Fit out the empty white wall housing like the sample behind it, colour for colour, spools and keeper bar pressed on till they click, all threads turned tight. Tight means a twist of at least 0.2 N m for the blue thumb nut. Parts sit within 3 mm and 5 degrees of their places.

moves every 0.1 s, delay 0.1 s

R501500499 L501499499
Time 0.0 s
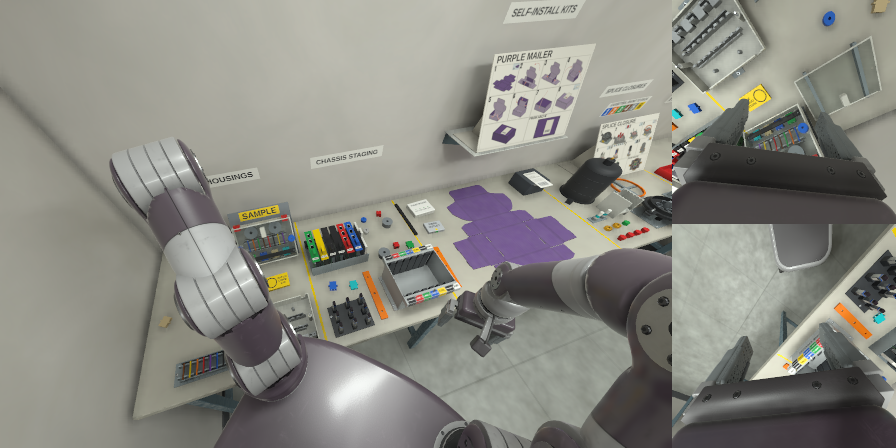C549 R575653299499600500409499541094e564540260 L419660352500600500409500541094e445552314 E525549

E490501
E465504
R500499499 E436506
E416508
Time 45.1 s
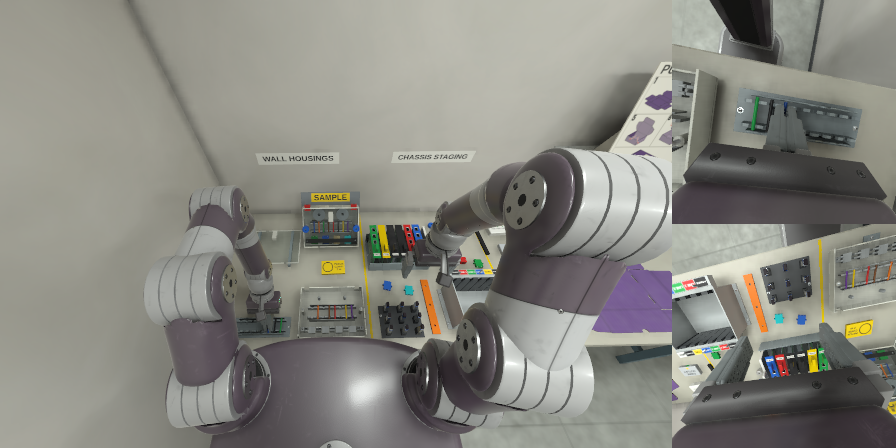C551 R559653328499600500400499500094e552540287 L446708309500591458400499497004e446587327 E500552

L500494498
L501487499
L510478503
L522472506
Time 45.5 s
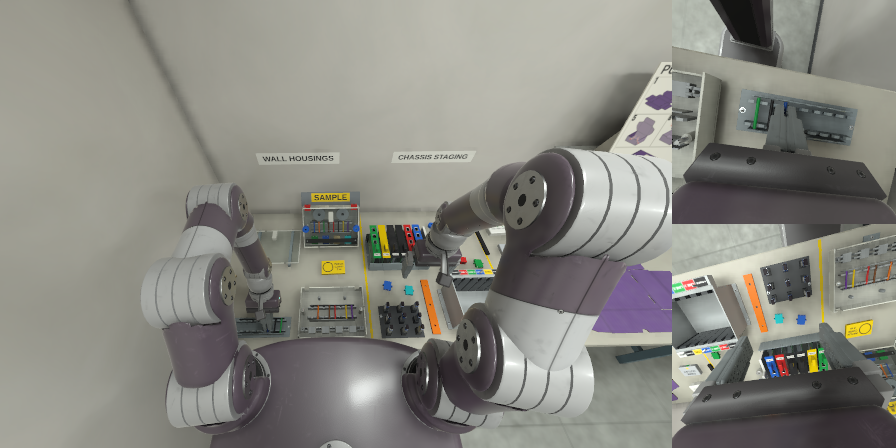C551 R559652328499600500400499500094e553540287 L447704309500591459400498497004e447585326 E500552

L534475508499500499500
L543481511
L547487512
L547492512
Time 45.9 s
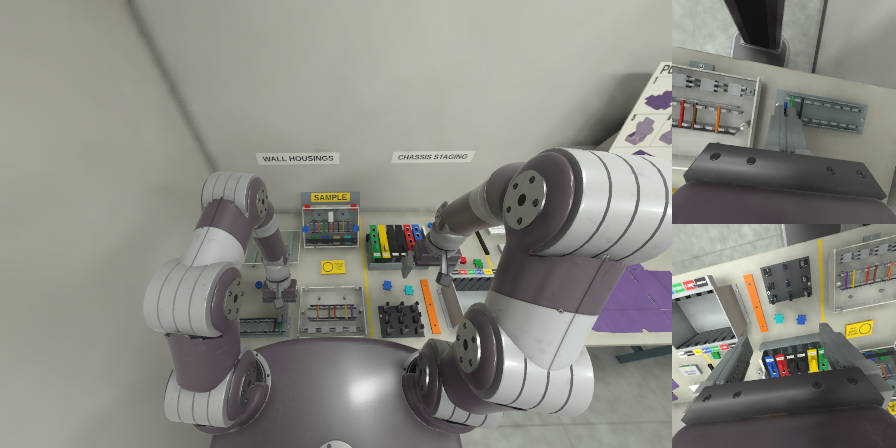C551 R558653328499600500400499500094e552540287 L463695313499591458400498498004e459576323 E500552

L544502512
L538512510
L523519505
L509522501
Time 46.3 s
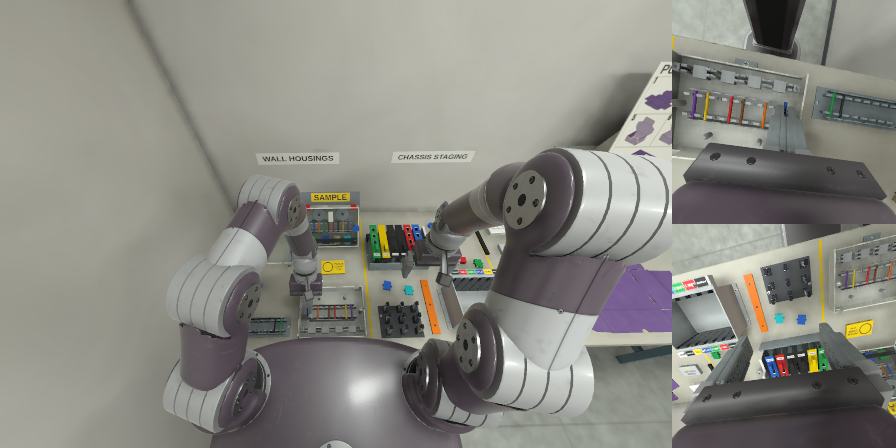C551 R558653328499600500400499500094e552540287 L480697318499591458400498498004e472578323 E500552

L501515500501499499500
L499505499
hold
L500500499
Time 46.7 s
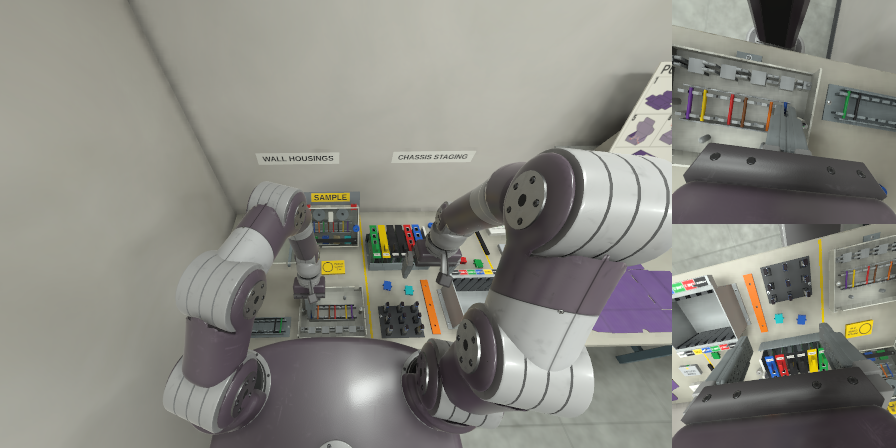C551 R559653328499600500400499500094e552540287 L481702318501591458400499497004e474584325 E500552

hold
hold
hold
hold
L499503500
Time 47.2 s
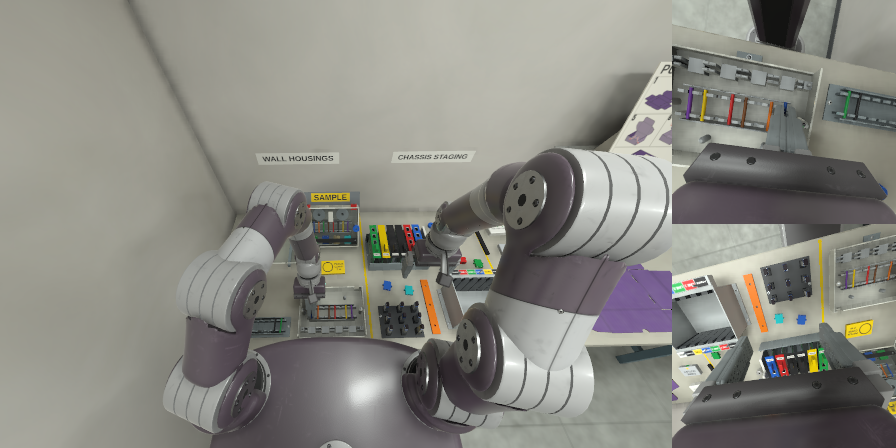C551 R558653328499600500400499500094e552540287 L481702318501591458400499497004e474584325 E500552

L500506501
L500508500
L500508500500500500510
L499505499500500500506
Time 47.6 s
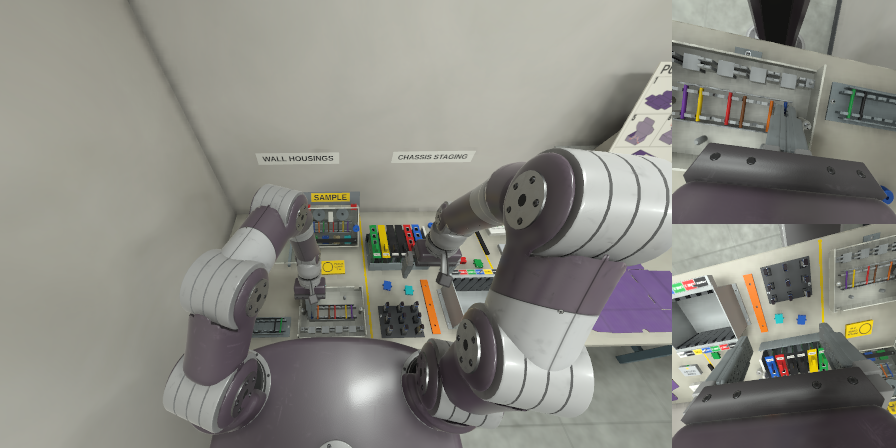C551 R558653328499600500400499500094e552540287 L481705319501591458400499497004e474586326 E500552

hold
L500499499
hold
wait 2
L499492499
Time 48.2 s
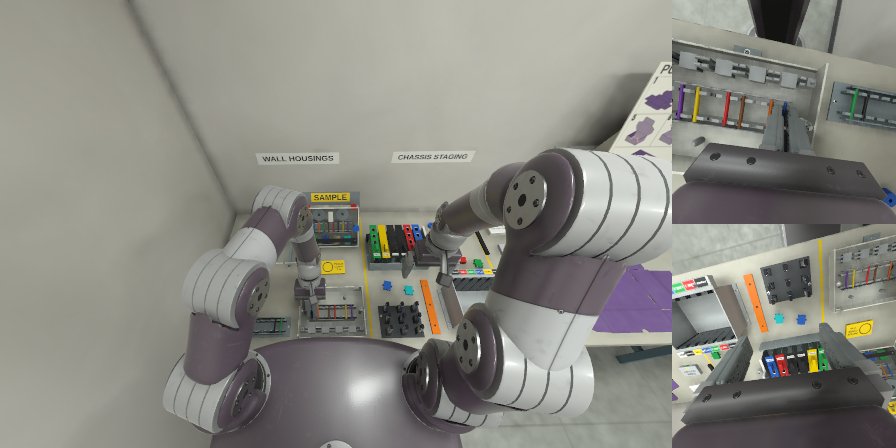C551 R558653328499600500400499500094e552540287 L481706319501591458400499497009e475588327 E500552

L499483499
L499473499
L495467498
L480476493
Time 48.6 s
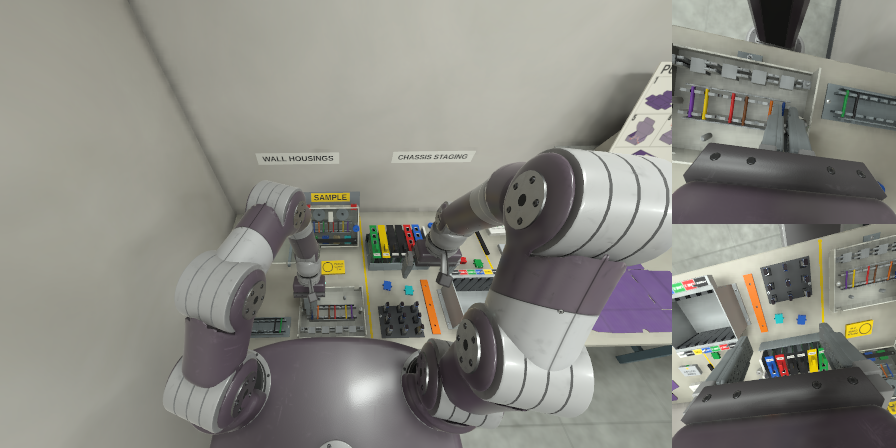C551 R558653328499600500400499500094e552540287 L481699319501591458400499497009e474581324 E500552

L464490488
L457501485
L457507485
L459512485
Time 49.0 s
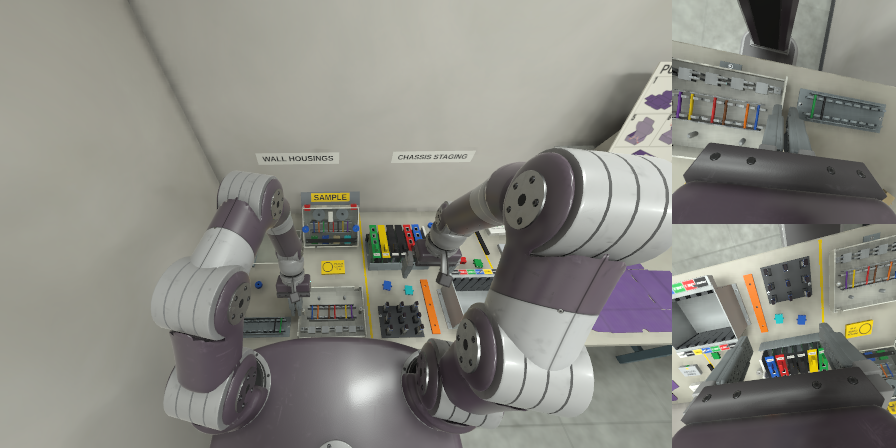C551 R558653328499600500400499500094e552540287 L468694315501591458400500496009e464575323 E500552

L463516486500501501500
L472516488
L483514493
L492509496
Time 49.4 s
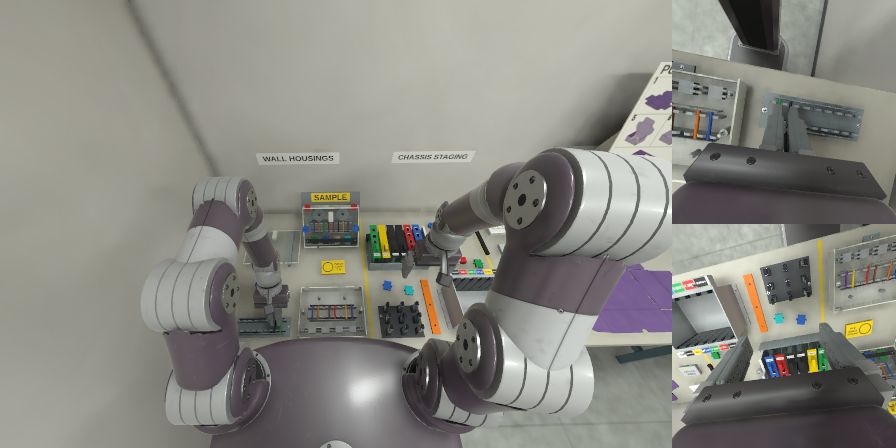C551 R559652328499600500400499500094e553540287 L453700310501591458400500497009e452580325 E500552

L498504498
hold
hold
hold
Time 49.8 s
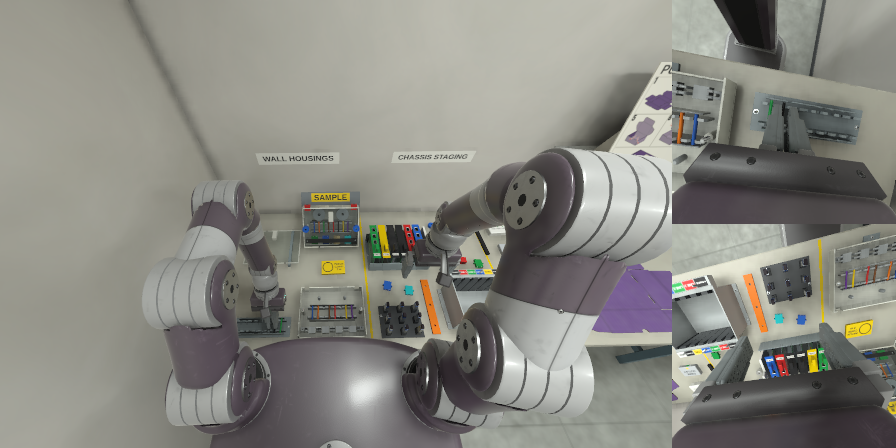C551 R559653328499600500400499500094e552540287 L451703309500591458400499497009e451582326 E500552

L500506499
L500511499
L500512499
L500510499
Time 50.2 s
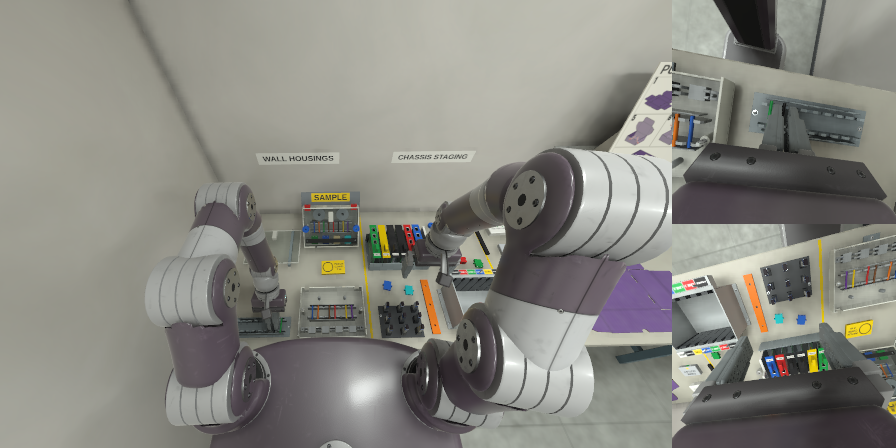C551 R559652328499600500400499500094e552540287 L451705309500591458400499497009e451585327 E500552

hold
L500501499
L500500499501499500491
hold
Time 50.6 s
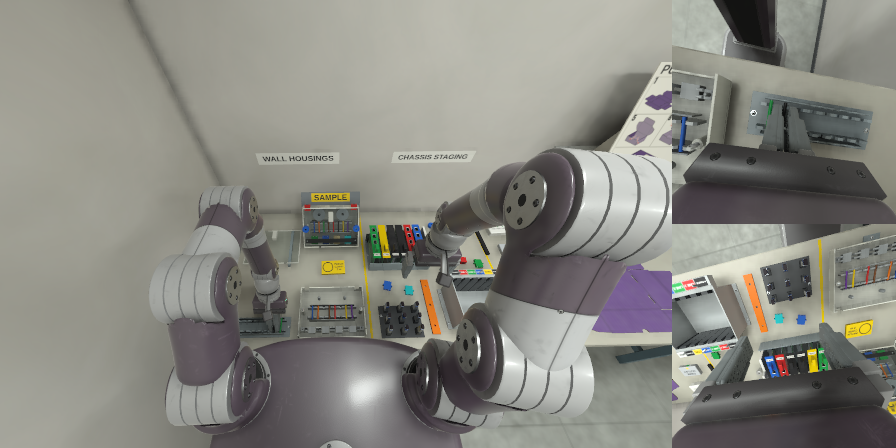C551 R559653328499600500400499500094e552540287 L451708309500591458400499497009e451587328 E500552

L500500499500500500500
hold
hold
hold
L500494499
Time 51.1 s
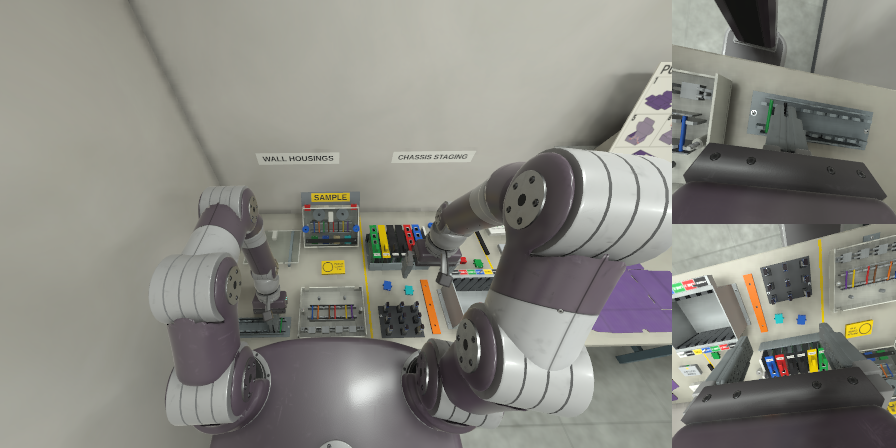C551 R559653328499600500400499500094e552540287 L451708309500591458400499497004e450587328 E500552

L502487499
L512478502
L525472505
L537473507
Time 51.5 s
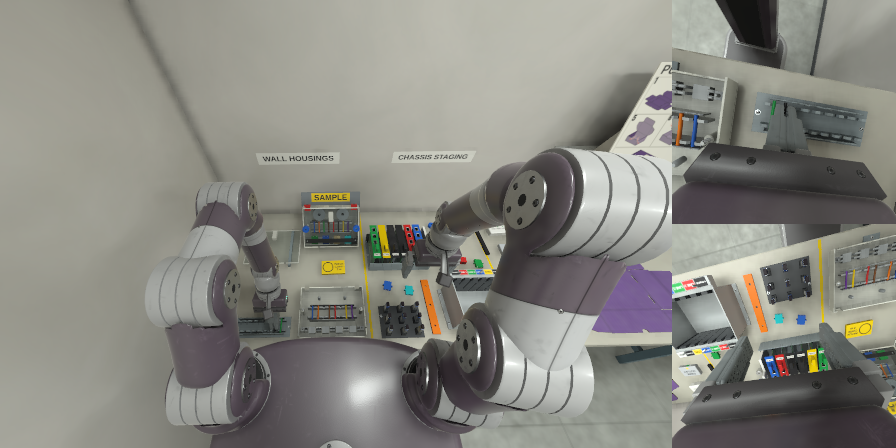C551 R559652328499600500400499500094e553540287 L453703309500591459400499497004e453582326 E500552

L546479508
L551487509
L553494510
L553501510
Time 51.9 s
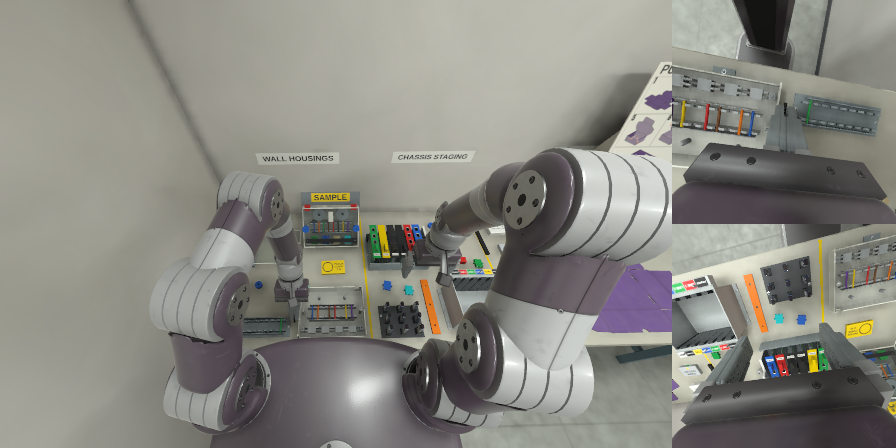C551 R558653328499600500400499500094e552540287 L472694313499591459400498497004e468575322 E500552

L552505510
L552508509
L549510508
L534516506
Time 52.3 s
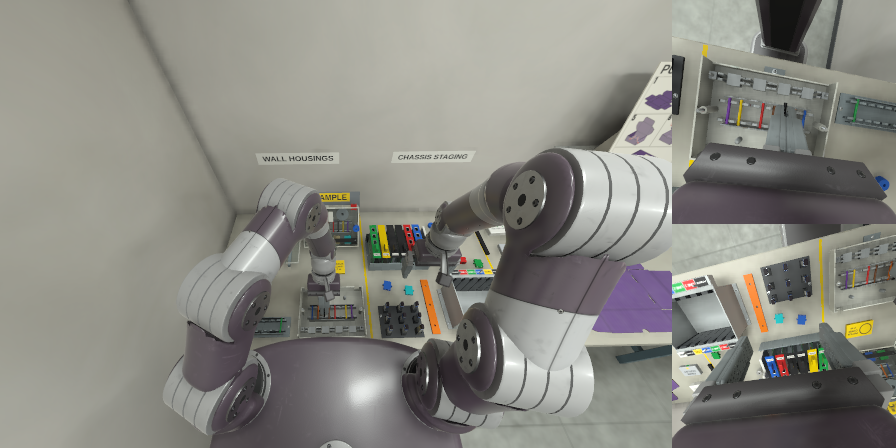C551 R558653328499600500400499500094e552540287 L495695318499591458400498497004e483579320 E500552

L517520503
L506514501
L501506500
hold
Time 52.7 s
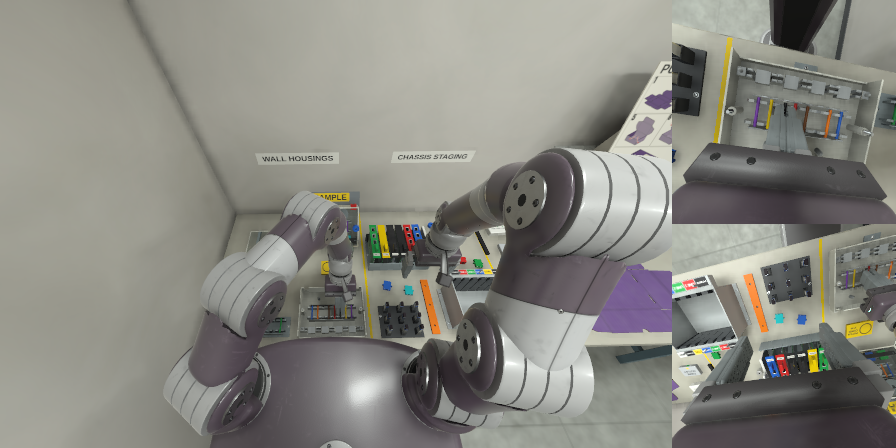C551 R558653328499600500400499500094e552540287 L505702319500591458400499497004e489587321 E500552

hold
hold
hold
L500503498500500499500
L500506497
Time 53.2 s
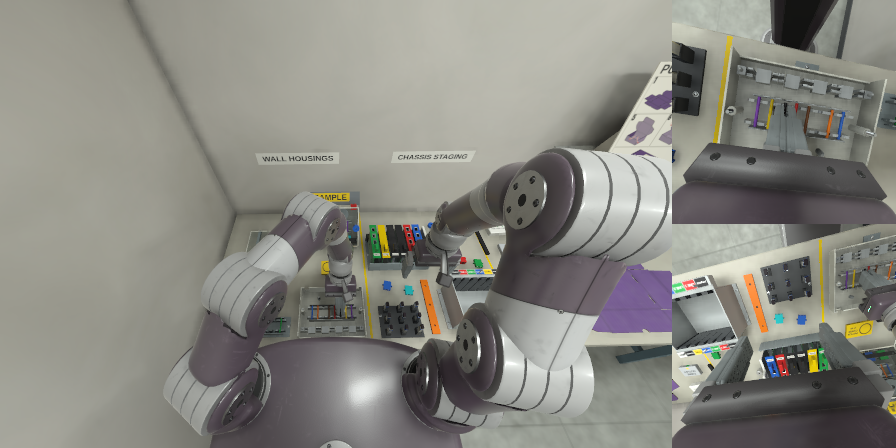C551 R558653328499600500400499500094e552540287 L505703320501591458400499497004e489587321 E500552

L499507498
L499507499500500500510
L499504499500500500506
hold
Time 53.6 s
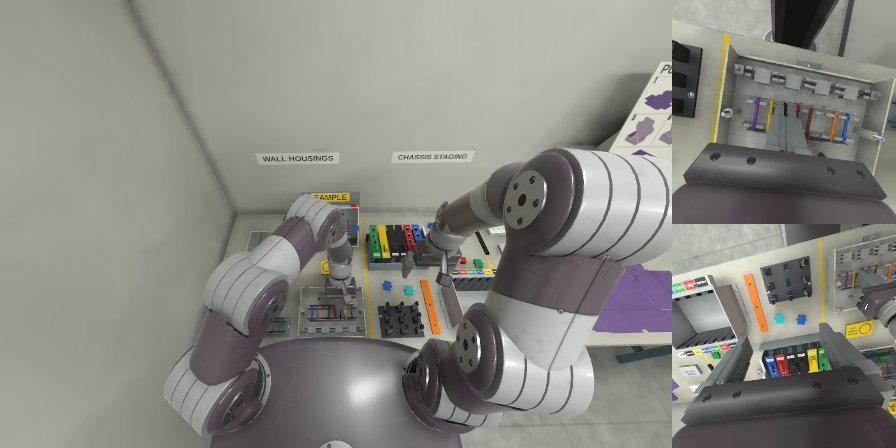C551 R558653328499600500400499500094e552540287 L505706319501591458400500497004e490590322 E500552

hold
hold
hold
hold
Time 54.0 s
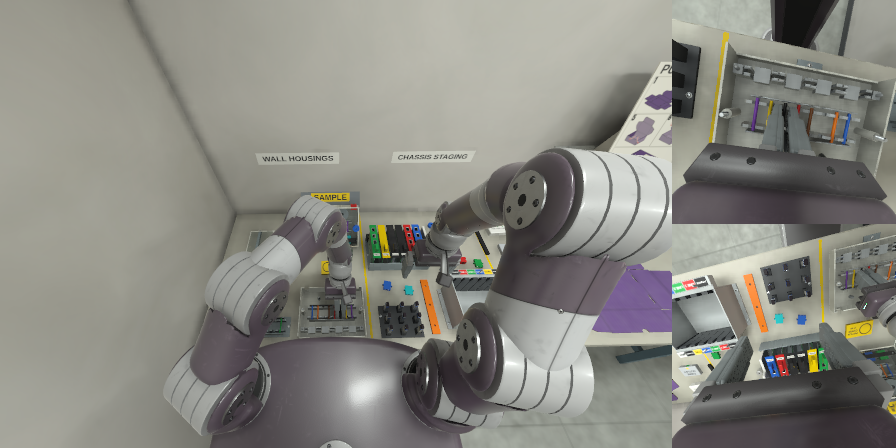C551 R558653328499600500400499500094e552540287 L505706319501591458400500497009e490590322 E500552

L500492500
L498484499
L489477497
L479473495
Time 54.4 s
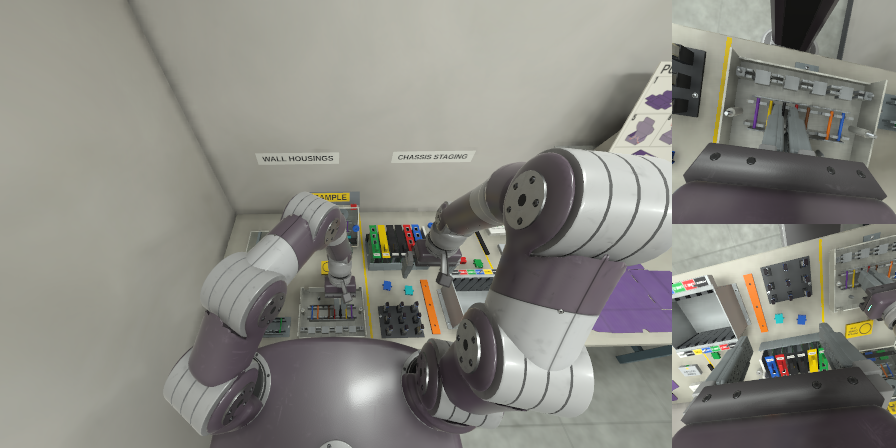C551 R558653328499600500400499500094e552540287 L504702319501591458400500497009e489587321 E500552

L466479492
L456489490
L452493489
L451495489
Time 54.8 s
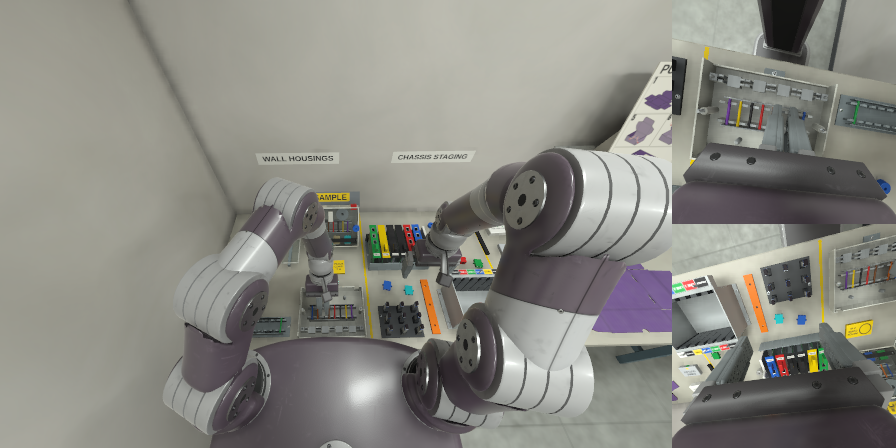C551 R558653328499600500400499500094e552540287 L489694316502591458400501497009e480578320 E500552

L452501489
L453507489
L454512488500500502500
L457514489
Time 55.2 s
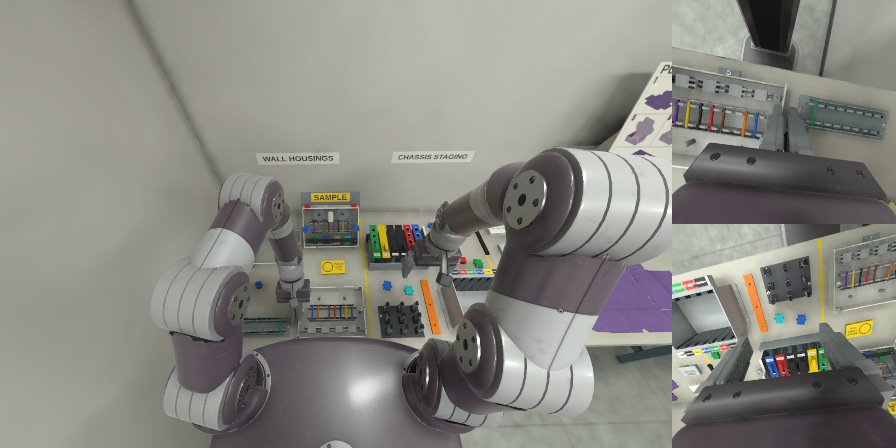C551 R558653328499600500400499500094e552540287 L468696312502591458400501496009e466576322 E500552

L467515491
L479514494
L490509497
hold
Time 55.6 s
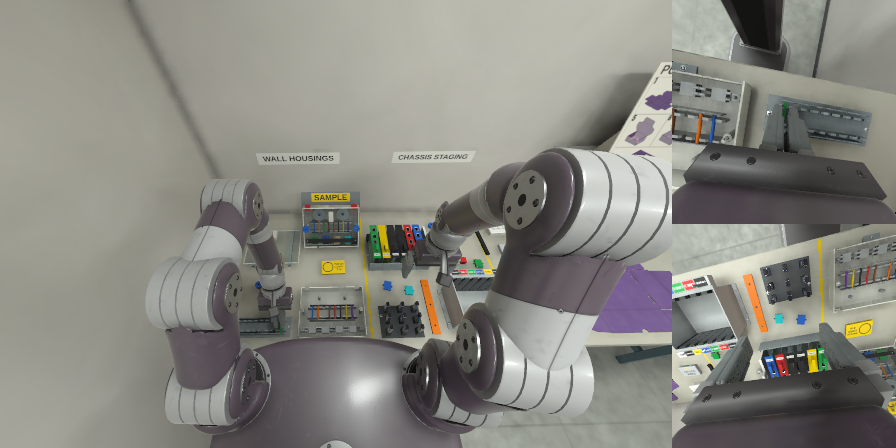C551 R559652328499600500400499500094e553540287 L456702309501591458400500496009e455581325 E500552

L500500499
hold
L500500499
hold
hold
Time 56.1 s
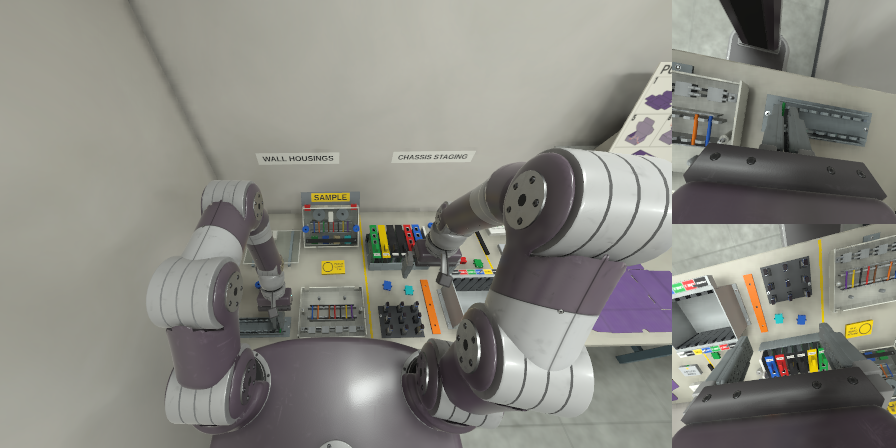C551 R559653328499600500400499500094e552540287 L456703309500591458400499497009e455582326 E500552

hold
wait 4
L500505499
L500511498501501500500
L500512498
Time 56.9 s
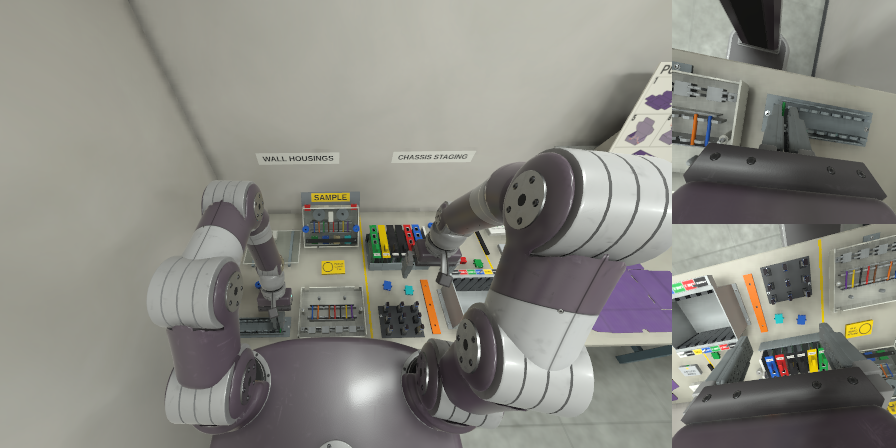C551 R559653328499600500400499500094e552540287 L456703309500591458400499497009e455583326 E500552

L500510499
L500506499
L500501499
hold
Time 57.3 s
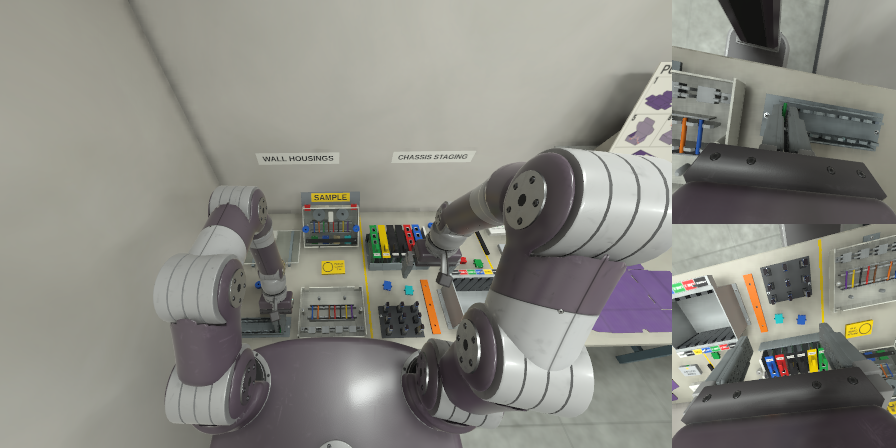C551 R559653328499600500400499500094e552540287 L456708309500591459400499497009e455587327 E500552

L500500499500500500491
hold
hold
hold
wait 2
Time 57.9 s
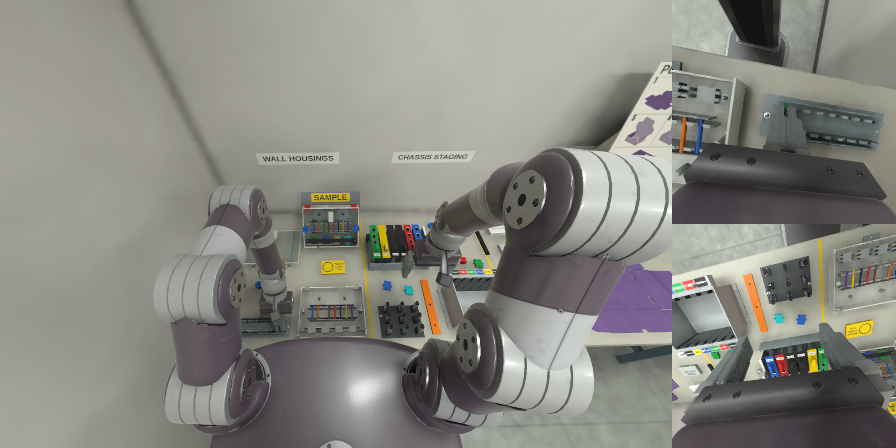C551 R559653328499600500400499500094e552540287 L456708309500591459400499497004e455587328 E500552

L500494499
L501487499
L509478502
L520471505
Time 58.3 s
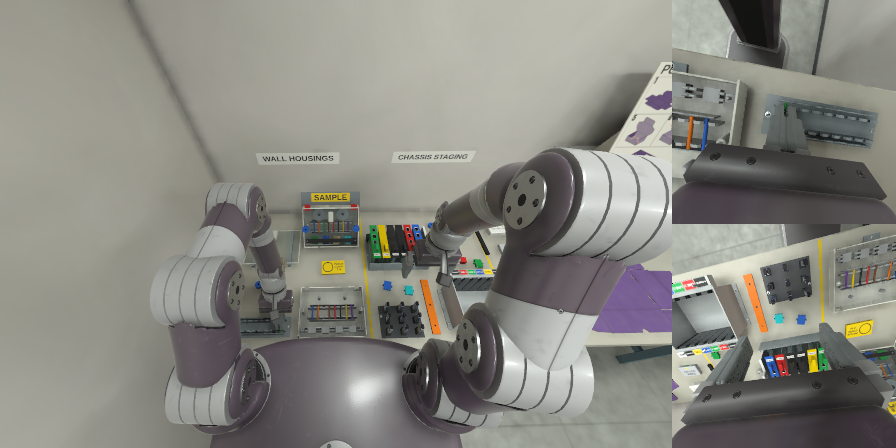C551 R559653328499600500400499500094e552540287 L457704309500591459400499497004e455584326 E500552

L531472508
L539478510499499499500
L544488512
L546498513
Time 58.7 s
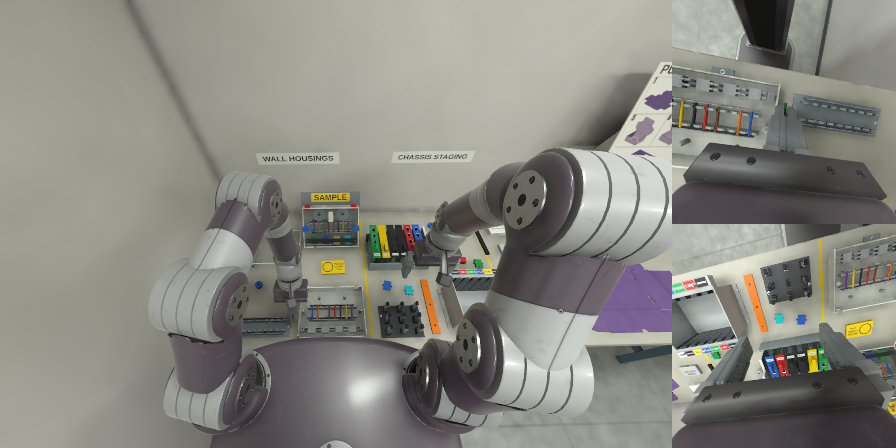C551 R558652328499600500400499500094e552540287 L471694313500591459400499497004e465575322 E500552

L545507512
L541515511
L527520506500500498500
L512520502
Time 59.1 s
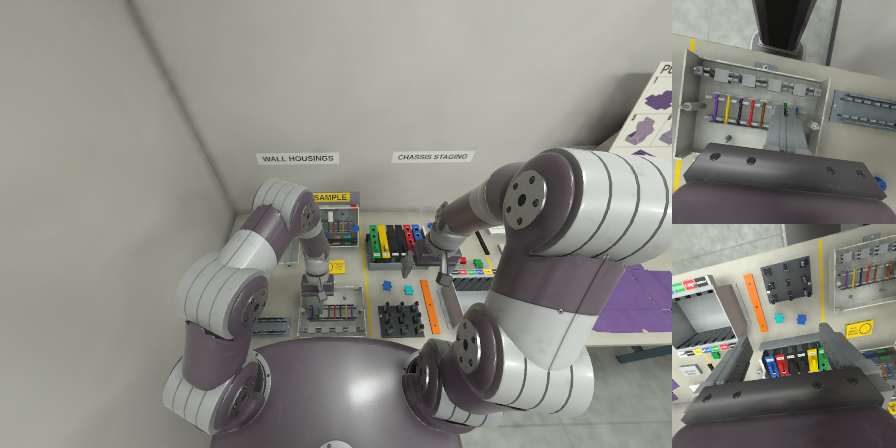C551 R558653328499600500400499500094e552540287 L489698318500591458400499497004e478580322 E500552

L503513500
hold
hold
hold
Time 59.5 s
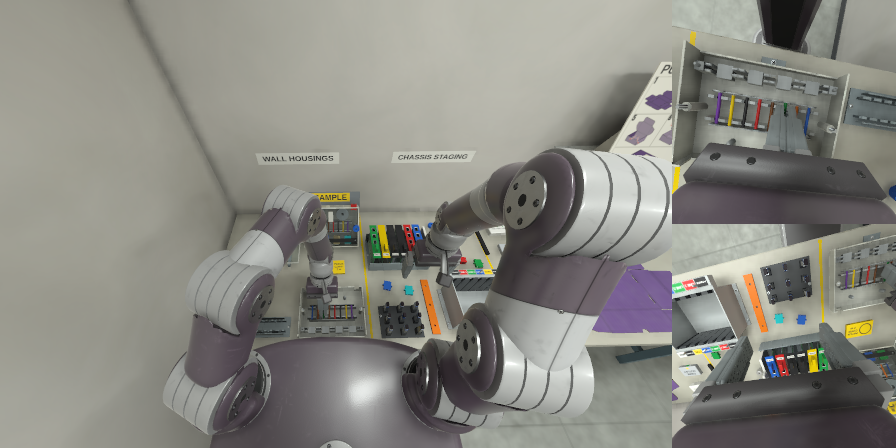C551 R558653328499600500400499500094e552540287 L491703318501591458400500497004e481585324 E500552

L500500500
hold
hold
hold
L499503500
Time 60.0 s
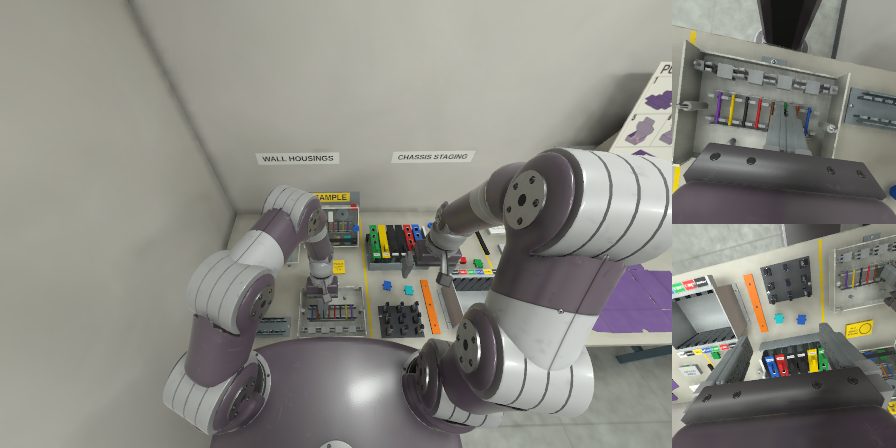C551 R558653328499600500400499500094e552540287 L491703319501591458400500497004e481585324 E500552

L498506501500499501500
L498508500
L499507499500500500510
L500504499500500500506
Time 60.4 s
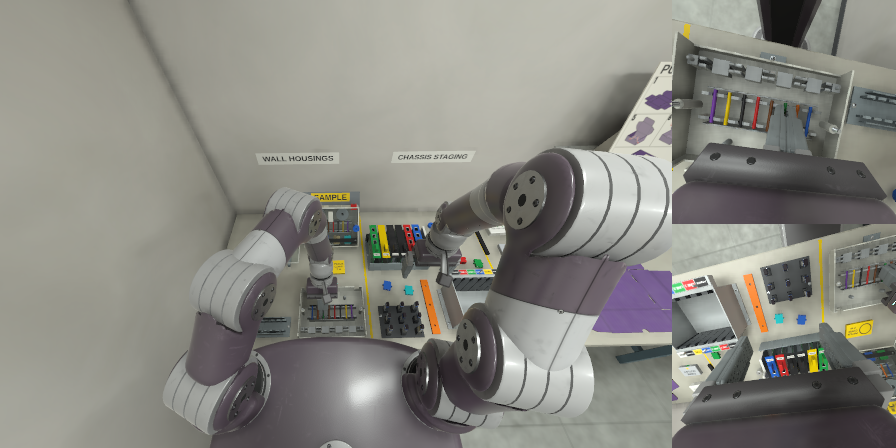C551 R558653328499600500400499500094e552540287 L491705319501591458400499496004e481588325 E500552

hold
hold
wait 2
L499492499
L499485500
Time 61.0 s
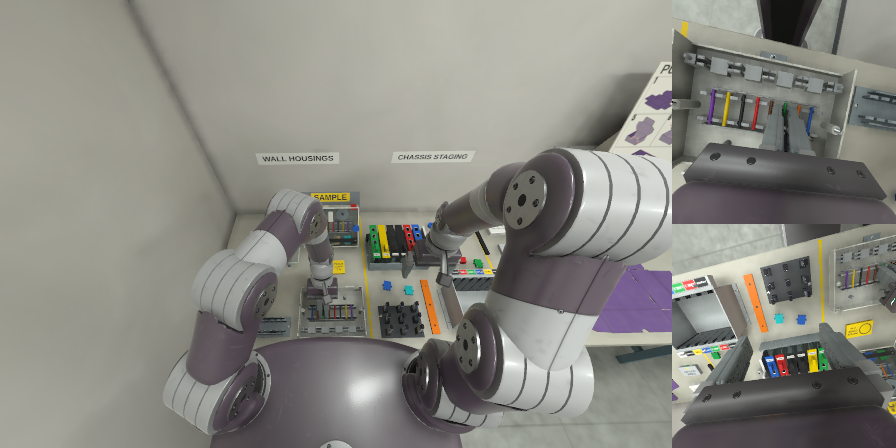C551 R558653328499600500400499500094e552540287 L491706319501591458400499496009e481589325 E500552

L500480500
L500477499
L499479499
L499483499
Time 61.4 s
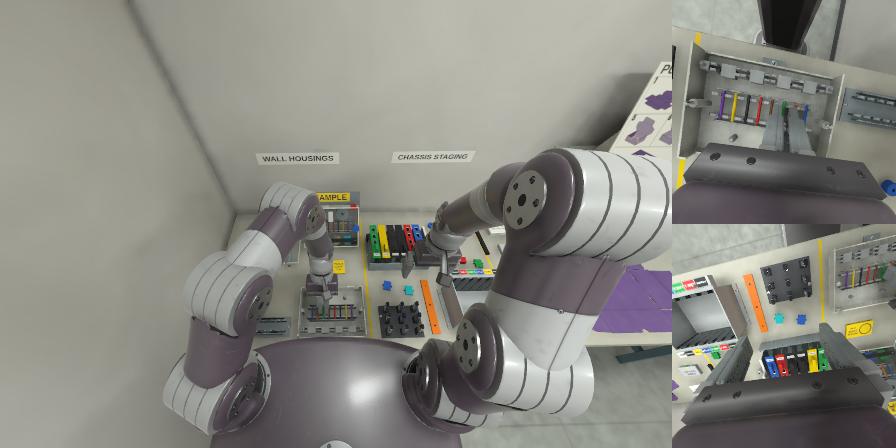C551 R558653328499600500400499500094e552540287 L491698319501591458400499496009e480582323 E500552

L499490499
hold
hold
hold
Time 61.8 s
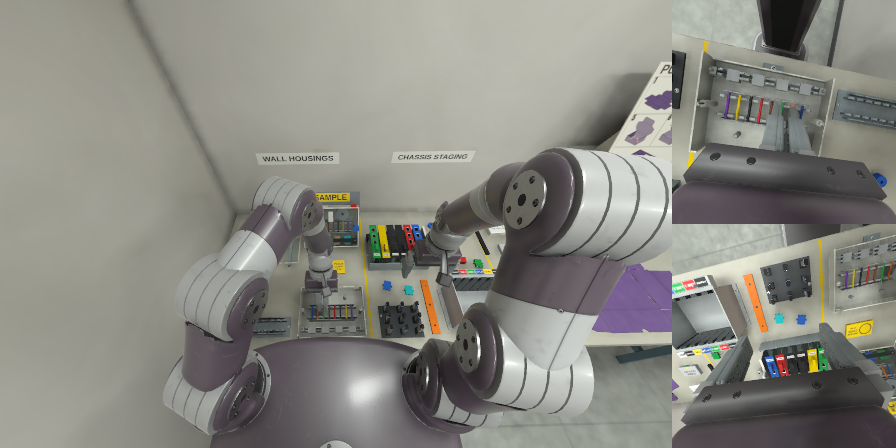C551 R558653328499600500400499500094e552540287 L491694319501591458400499496009e479578321 E500552

hold
hold
R499499498
R499498498
hold
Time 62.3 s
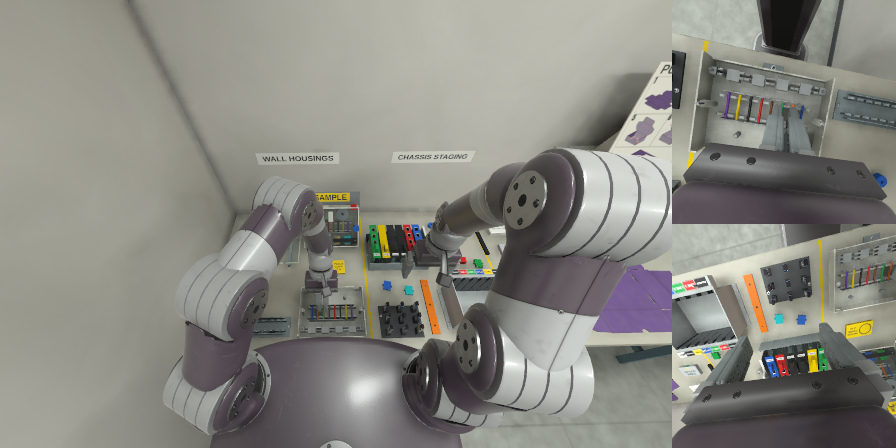C551 R558652328499600500400499500094e552540287 L491694319501591458400499496009e479578321 E500552

hold
hold
B503498500
B512491501
R500500500 B525483503
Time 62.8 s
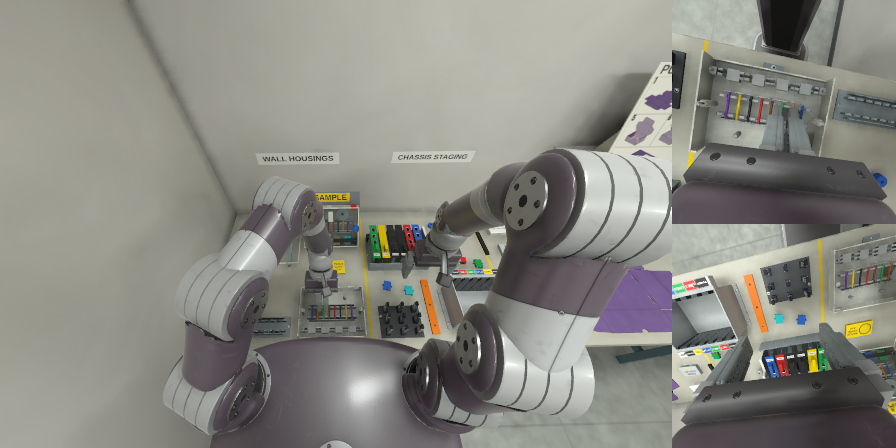C551 R558652328499600500400499500094e552540287 L491694319501591458400499496009e480578322 E500552

B536475504
B543470505
B546469505
B543471505
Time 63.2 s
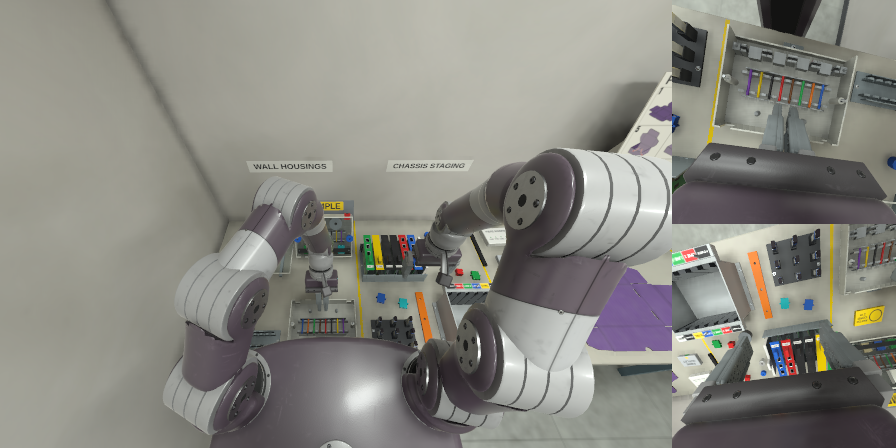C551 R559652328500600501400500500094e553540287 L491694320501591458400499496009e480578322 E500552

B536475504
B525483503
B512492501
hold
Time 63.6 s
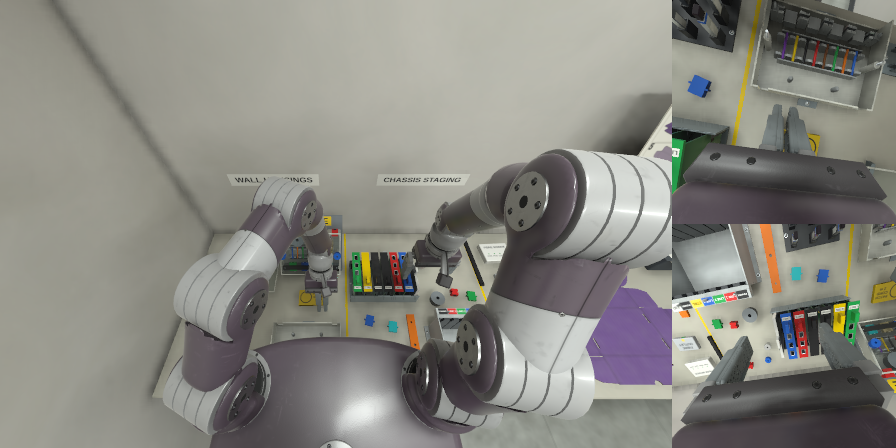C552 R558653327499600500400499500094e551539284 L490694318501590457400499496009e478578319 E500552

hold
hold
hold
hold
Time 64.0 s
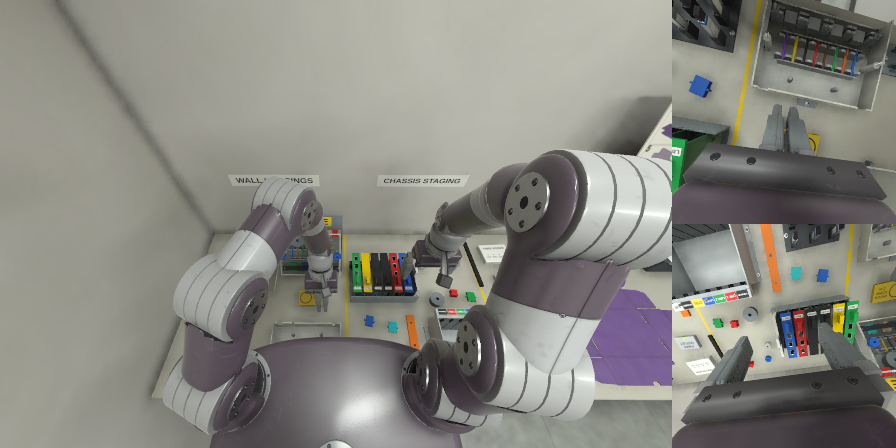C551 R559652328500600501400500500094e553540287 L491694319501591458400499496009e480578322 E500552

hold
hold
hold
R507503505500500500470
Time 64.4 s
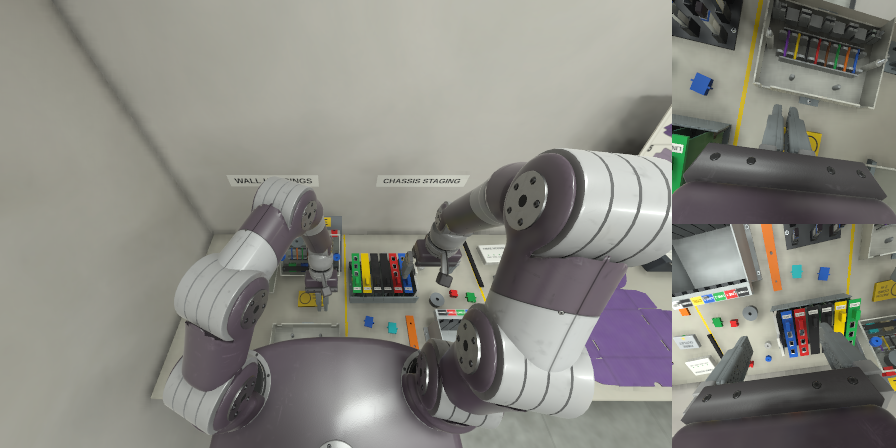C551 R558652328499600500400499500094e552540286 L490694319501591458400499496009e479578321 E500552

R516510513
R524520520
R530528524
R532531525
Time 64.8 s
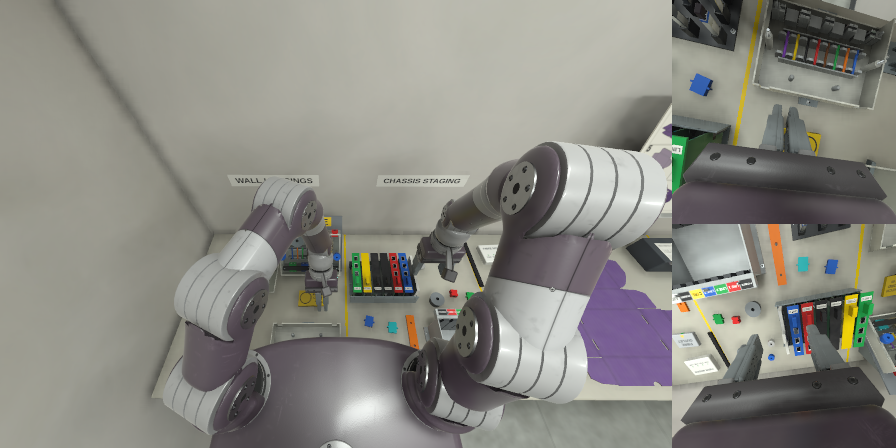C551 R565657334499600500400499500064e556543295 L491694319501591458400499496009e479578321 E500552

R532531524
R532531524
R532531525
R532531525
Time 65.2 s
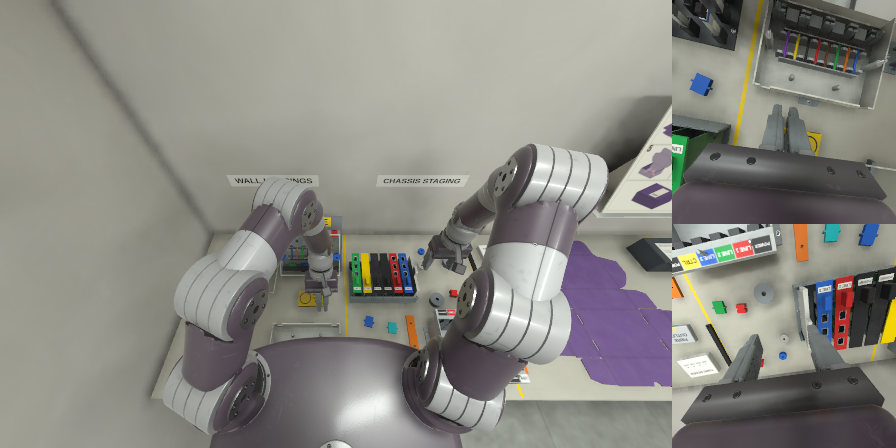C551 R579671345499600499400499500064e566555310 L491694319501591458400499496009e479578321 E500552

R532531525
R532531525
R532531525
R531531525
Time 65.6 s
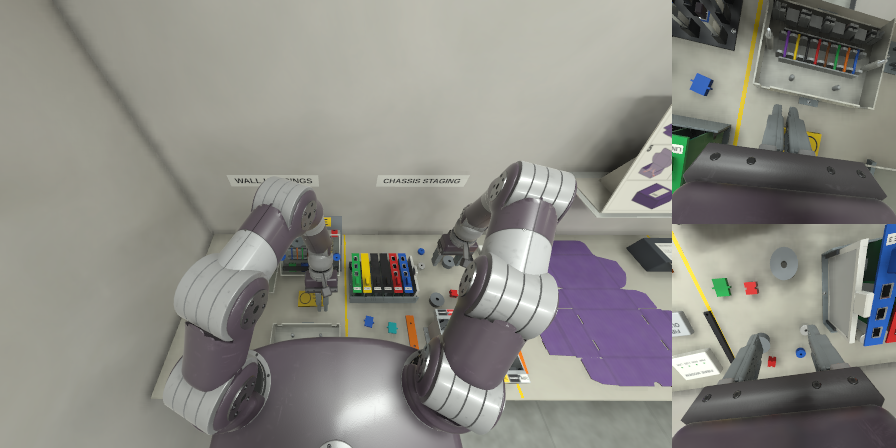C551 R592685356499600499400499500064e577571321 L490694319501591458400499496009e479578321 E500552

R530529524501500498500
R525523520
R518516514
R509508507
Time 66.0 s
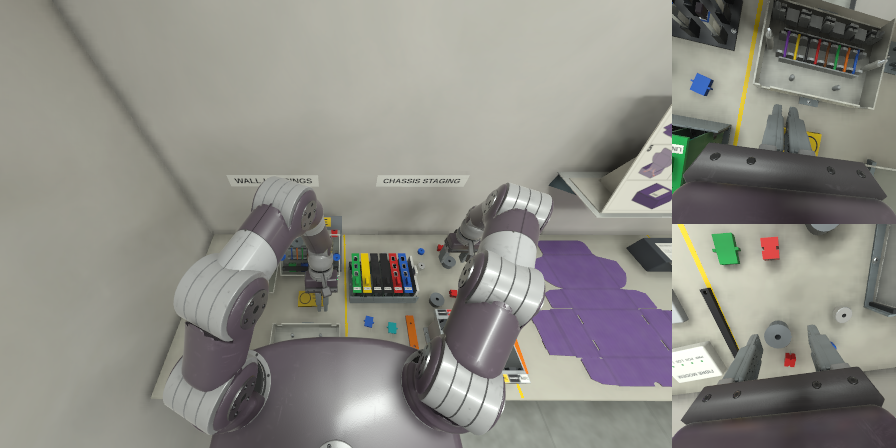C551 R605698367499600499400499499064e584588327 L490694319501591458400499496009e479578321 E500552

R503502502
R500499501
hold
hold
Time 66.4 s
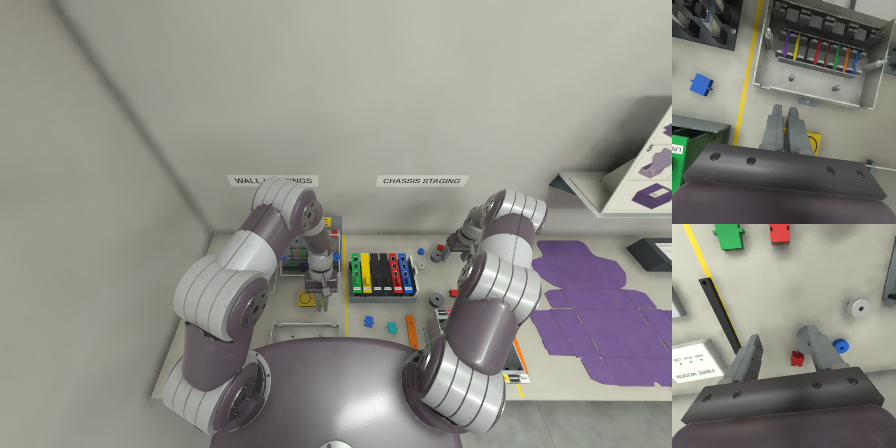C551 R608700369500600500400500500064e585592328 L490694319501591458400499496009e479578321 E500552

hold
R492497505
R484496511
R481498514
